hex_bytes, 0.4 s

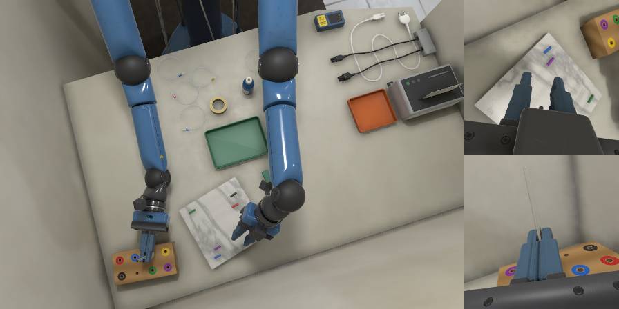R -243 944 -118, -8 -15 -99, -100 0 8, 4. L 17 932 -63, -46 76 -46, -87 -27 41, 27. Base. Camera 1042, -1 98 17, 100 1 0

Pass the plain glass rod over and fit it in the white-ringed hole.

7928017E8800800800FFF7C57E2850800800800B73800800800
